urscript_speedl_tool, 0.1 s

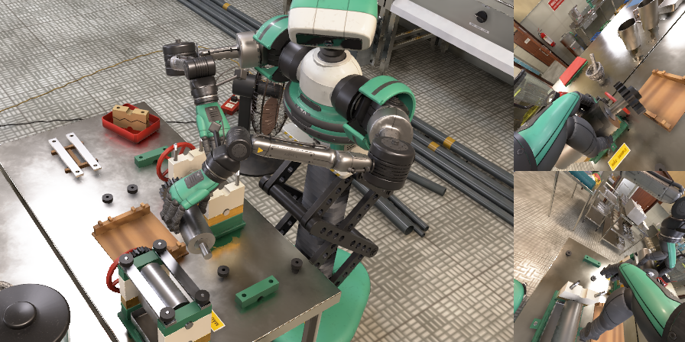R -22 954 1253, 1 100 0, 41 -1 -91, 96, tips 15 -14 122, 21 107 123, 4 109 124, -12 109 120, -28 106 101. L -84 947 1015, 0 100 1, 94 -1 33, 40, tips 19 -18 124, 21 -74 125, 4 -72 126, -13 -74 122, -28 -77 109. Base. Camera 1183, 5 62 78, 100 -7 0

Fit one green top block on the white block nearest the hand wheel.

speedl(in_tool([-0.075, -0.212, -0.011, -0.01, -0.03, 0.76]), a=5) # right
rq_move(0) # right
set_thumb([0.000, 0.000, 0.000]) # right
set_index([0.000, 0.000, 0.000]) # right
set_middle([0.000, 0.000, 0.000]) # right
set_ring([0.000, 0.000, 0.000]) # right
set_little([0.000, 0.000, 0.000]) # right
speedl(in_tool([0.099, 0.035, -0.004, 0.03, 0.01, -0.09]), a=5) # left
rq_move(188) # left
set_thumb([0.000, 0.000, 0.000]) # left
set_index([0.000, 0.000, 0.000]) # left
set_middle([0.000, 0.000, 0.000]) # left
set_ring([0.000, 0.000, 0.000]) # left
set_little([0.000, 0.000, 0.000]) # left
set_base([0.000, 0.000, 0.00])
